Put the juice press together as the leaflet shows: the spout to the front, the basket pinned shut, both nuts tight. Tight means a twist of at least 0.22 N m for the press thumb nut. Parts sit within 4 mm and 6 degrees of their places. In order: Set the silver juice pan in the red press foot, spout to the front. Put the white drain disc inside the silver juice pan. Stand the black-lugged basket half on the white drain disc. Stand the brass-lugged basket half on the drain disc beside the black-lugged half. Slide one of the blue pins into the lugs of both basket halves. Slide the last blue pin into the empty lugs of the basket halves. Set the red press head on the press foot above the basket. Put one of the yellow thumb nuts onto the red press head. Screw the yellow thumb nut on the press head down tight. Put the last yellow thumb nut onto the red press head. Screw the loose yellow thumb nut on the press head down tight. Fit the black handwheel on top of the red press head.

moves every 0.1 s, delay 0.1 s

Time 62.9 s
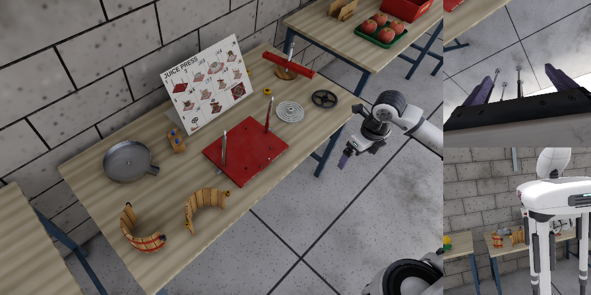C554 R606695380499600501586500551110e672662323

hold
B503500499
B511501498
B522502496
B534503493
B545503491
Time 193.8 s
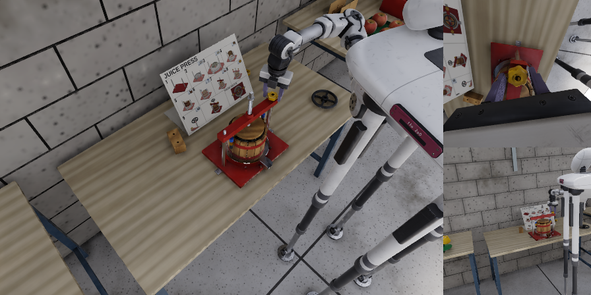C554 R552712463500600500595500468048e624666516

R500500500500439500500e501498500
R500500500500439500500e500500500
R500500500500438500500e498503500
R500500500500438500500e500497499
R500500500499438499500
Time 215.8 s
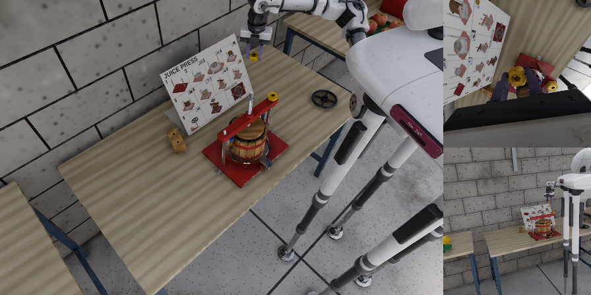C554 R533691494500600500599500486034e619653512

R482502454499463500500
R482502455500464500500
R482503455500464500500
R481503455500464500500e468491488
R481503454499464500500e468489486
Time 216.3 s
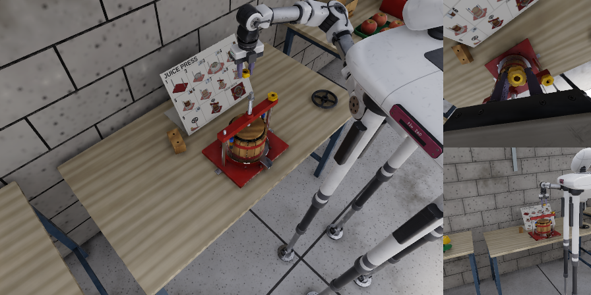C554 R524692471500600500587500549034e602656510

R481503454500464500500e464496485
R481505454499463500500e461506485
R481507455500463500500
R482507455500464500500
R482506454500464500500
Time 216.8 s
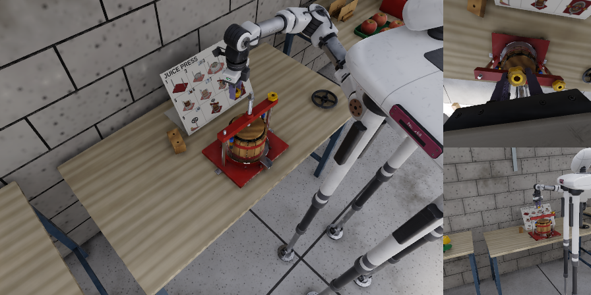C554 R514695447500600500539500592034e583654502

R482506454499464500500
R482508456499465500500
R484510460500468500500
R487512468500475500500
R491513478500482500500
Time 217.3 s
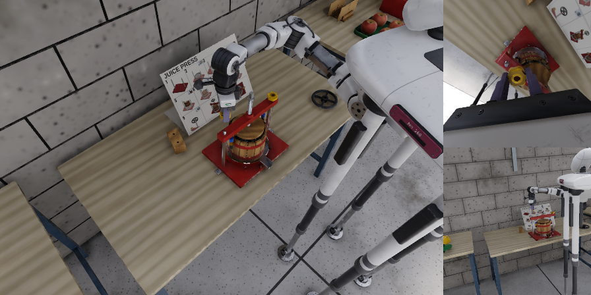C554 R505699424501600500478500597034e564659490

R495511488499490501500
R498505495500496501500
R500501499500499500500
hold
hold
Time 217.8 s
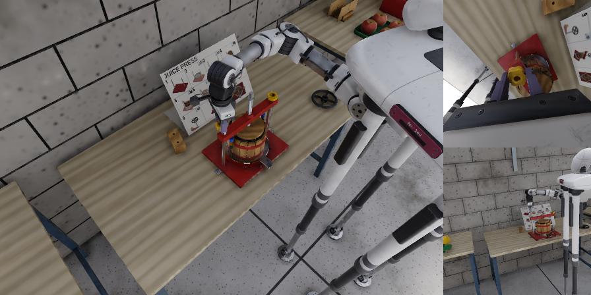C554 R503703418500600500461500592034e560661486

R500503500
R500505500
R500505500
hold
hold
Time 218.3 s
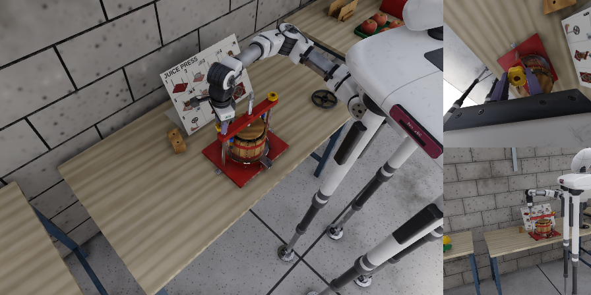C554 R503704418500600500461500592034e560662486

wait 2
R501500500
R502502501
R504503502
R504504502
R504503502
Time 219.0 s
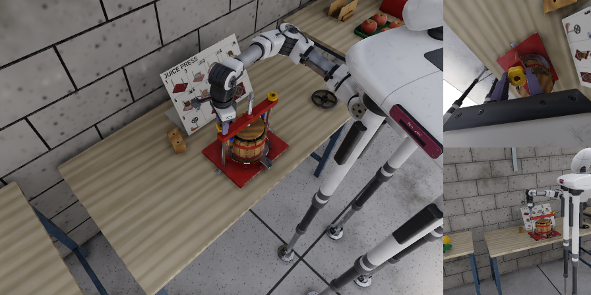C554 R504705418500600500461500592034e560663487

R504504502
R504505502
R503505502
R501505501
R500506500
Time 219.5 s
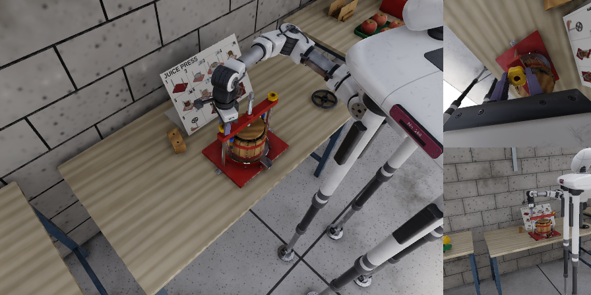C554 R506708419500600500461500592034e561664488

R500506500
R501506500
R500506500
R500506500
R500506500
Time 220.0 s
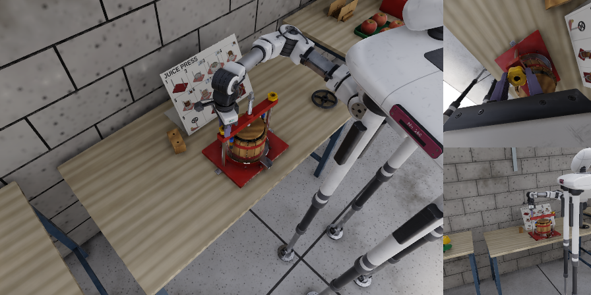C554 R506711419500600500461500592034e562665489

R500507500
R500500500
hold
hold
hold
